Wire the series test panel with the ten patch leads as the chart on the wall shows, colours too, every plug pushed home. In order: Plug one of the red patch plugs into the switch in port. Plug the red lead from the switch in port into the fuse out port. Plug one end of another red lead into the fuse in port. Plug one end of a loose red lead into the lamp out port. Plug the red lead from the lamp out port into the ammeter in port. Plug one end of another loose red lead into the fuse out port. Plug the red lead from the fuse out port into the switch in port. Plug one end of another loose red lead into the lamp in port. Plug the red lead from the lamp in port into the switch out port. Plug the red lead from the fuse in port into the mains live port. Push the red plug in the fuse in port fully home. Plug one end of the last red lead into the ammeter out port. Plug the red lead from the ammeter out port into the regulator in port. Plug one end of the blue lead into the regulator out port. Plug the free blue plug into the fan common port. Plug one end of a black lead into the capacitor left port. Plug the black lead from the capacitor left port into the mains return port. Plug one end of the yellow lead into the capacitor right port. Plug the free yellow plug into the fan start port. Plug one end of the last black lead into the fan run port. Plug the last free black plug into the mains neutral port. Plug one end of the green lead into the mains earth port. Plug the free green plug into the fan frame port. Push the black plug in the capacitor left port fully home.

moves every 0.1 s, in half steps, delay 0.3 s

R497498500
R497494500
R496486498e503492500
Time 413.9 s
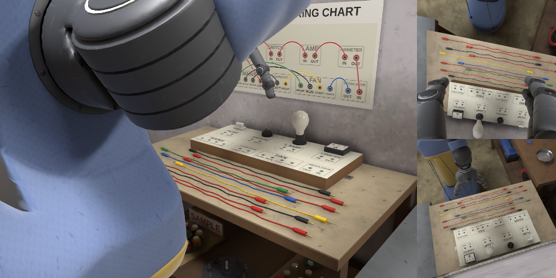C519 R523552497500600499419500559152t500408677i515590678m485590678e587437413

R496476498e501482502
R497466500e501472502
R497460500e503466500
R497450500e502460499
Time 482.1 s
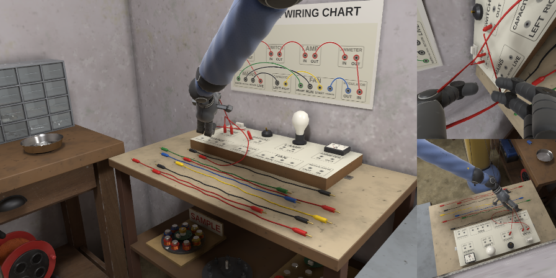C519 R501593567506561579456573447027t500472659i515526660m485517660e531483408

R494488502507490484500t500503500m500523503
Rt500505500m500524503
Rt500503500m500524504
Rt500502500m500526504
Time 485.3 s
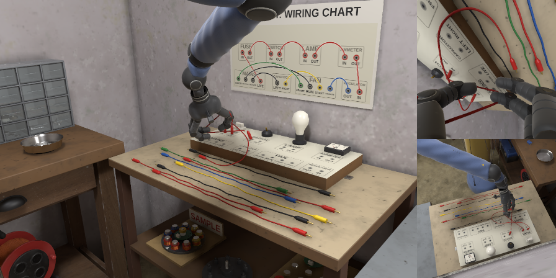C519 R502605563520586547404526494028t500471659i515526660m485518659e524490426

R455510478489526515500t500499500m500544506
R476506484490528513500m500537504
R496514485490532513500m500531504
R498518486490534513500t500493500m500529504
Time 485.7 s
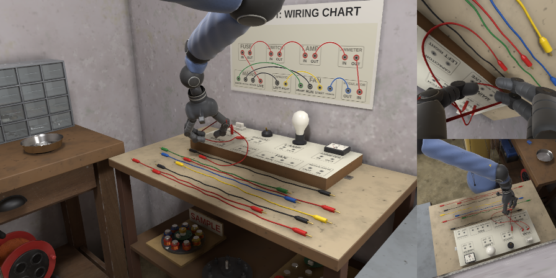C519 R496608561517592536402513511029t500477659i515526660m485531661e521492433

R499516483489536512500t500491500m500527505
R495512481491538511500t500495500m500517503
R489512478492538512500t500499500i500498500m500502500
R489512478492538512500t500502499i500496499m500497499
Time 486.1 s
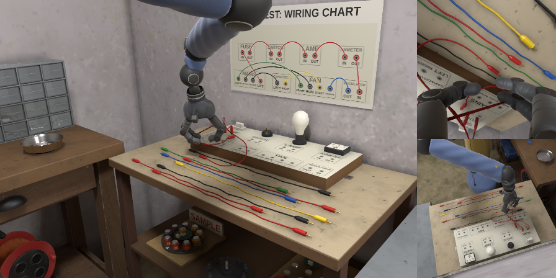C519 R495611560512596526404505527028t500478658i515526660m485532661e519495438

R491514476492540512500t500502498i500494498m500495498
R492516475492542512500t500501499m500496499
R492516475493544511500t500498501i500498500e488522510
R494512490493538511500t500491503i500505502m500498502
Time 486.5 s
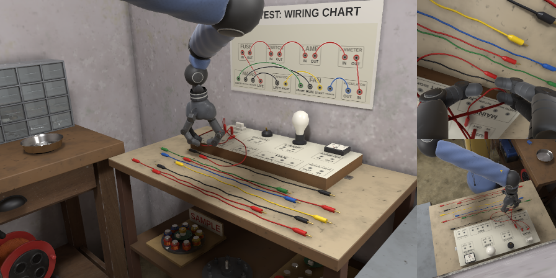C519 R494614559504599513412497548021t500483656i515523659m485530659e514498445

R493516495490534513500
R493520498490528513500
R496524501495516507500t500496501
R497526500
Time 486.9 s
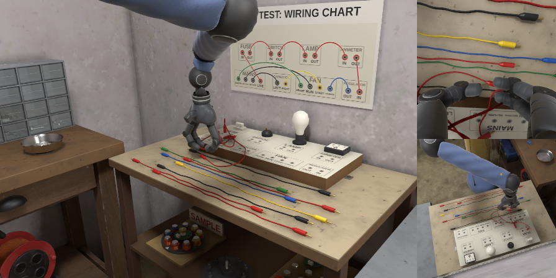C519 R493618554497600506429494571026t500476658i515524660m485526660e511502447

R497522497t500498500
R497516497500500500500
R497510497
R497510497t500501500
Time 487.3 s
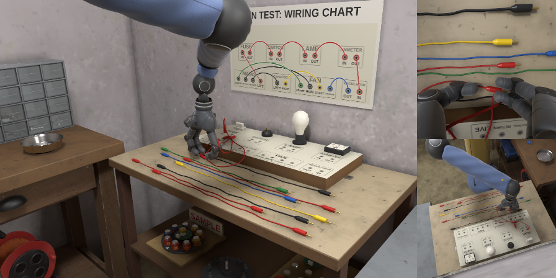C519 R492624555495600504435494576030t500472659i515525660m485525660e509506449

R499510493
R501508486
R502506475m500502504
R502506465
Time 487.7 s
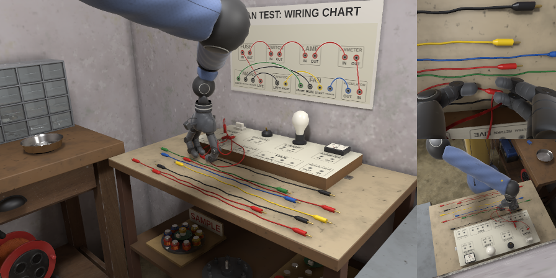C519 R492625555494600504435493575030t500472658i515525660m485525658e509507448

R502506459m500503505
R502504459
R500496463m500499500
R499496467
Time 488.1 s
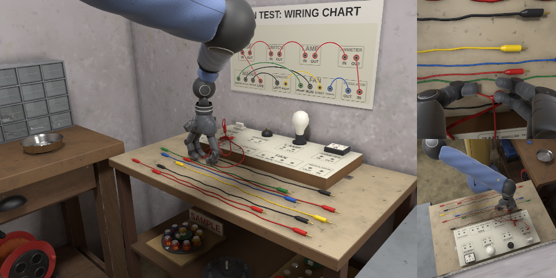C519 R493626548495600504435493576030t500474658i515525660m485527661e512508442

R499492480m500498499
R498484494t500499501m500499499
R498468501e505480506
R497456503500496500500t500501500i500499500m500498499e512460505
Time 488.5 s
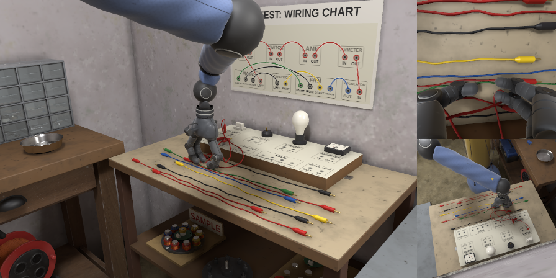C519 R493626541495600504435493576030t500473658i515525660m485526661e515508436

R493458501504478499500m500499499
R490468501507460496500
R487478503508450494500
R487482506505442491500
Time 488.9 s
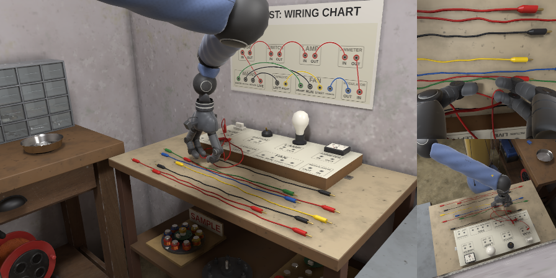C519 R493619542495600505429493570029t500473659i515525660m485525660e518501435

R487486506504440489500
R490488506502440490500
R491490505501440492500e500476516
R490492503499440493500e498476520
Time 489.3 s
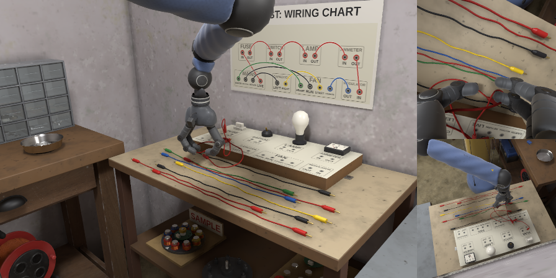C519 R491615543498600508406495534028t500474659i515525660m485524660e519496436

R494492505500440494500e499478517
R495494504499440496500
R500494503499440498500
R500496503500446503500
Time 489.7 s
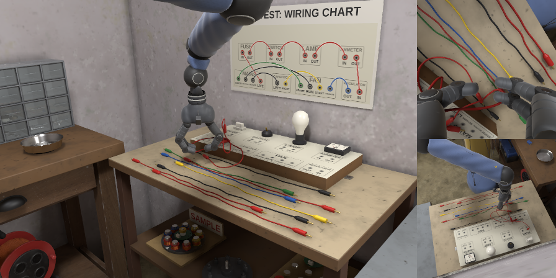C519 R490614544500600508401501488028t500474659i515525660m485525660e519491439

R498498501500470503500
R498496501500492500500
hold
hold
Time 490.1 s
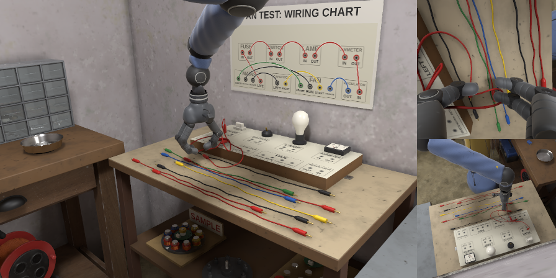C519 R490614545496600507412500452028t500474659i515525660m485525660e519488441

hold
hold
R499498498
hold
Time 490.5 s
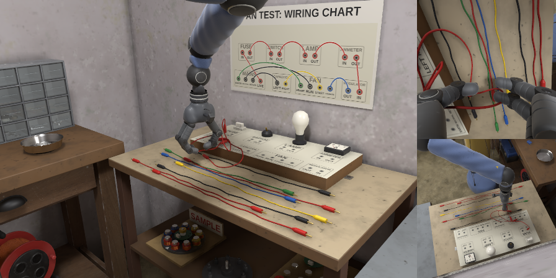C519 R490613545496600507412500452028t500474659i515525660m485525660e519488441

R499498498
hold
hold
hold
